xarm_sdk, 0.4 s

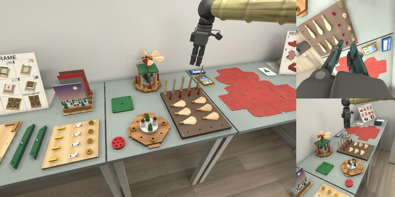R 848 -111 236, 0 1 -100, 96 -29 -1, 22. Camera 133 14 574, 74 13 -66, 17 -99 0
arm.set_servo_cartesian([848.2, -111.5, 236.4, -179.6, -0.6, 73.4])
arm.set_gripper_position(168)

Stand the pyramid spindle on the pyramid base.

arm.set_servo_cartesian([906.5, -148.6, 218.0, -180.2, -0.4, 74.9])
